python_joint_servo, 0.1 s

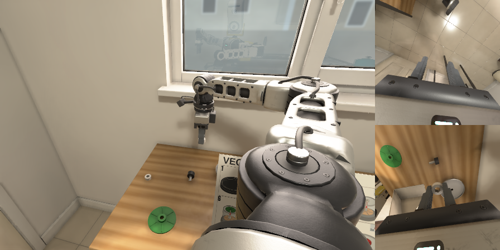R joints 84 101 -88 90 -89 86 -28, 294 -594 1009, 1 0 -100, 30 -95 0, 25. L joints 94 63 -70 121 104 -109 91, 350 250 1138, 0 0 -100, -50 87 0, 49. Torso joints 476. Base. Head -62 29. Camera 82 -80 1375, 41 -77 -49, -88 -47 0
right.servo_j([1.475, 1.758, -1.535, 1.565, -1.553, 1.507, -0.496])
right.gripper.move(0.025)
left.servo_j([1.646, 1.093, -1.224, 2.111, 1.822, -1.903, 1.592])
left.gripper.move(0.049)
torso.move(0.476)
base.move(0.000, 0.000, 0.000)
head.move(-1.083, 0.509)

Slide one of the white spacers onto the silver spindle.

right.servo_j([1.538, 1.798, -1.517, 1.500, -1.565, 1.588, -0.565])
right.gripper.move(0.001)
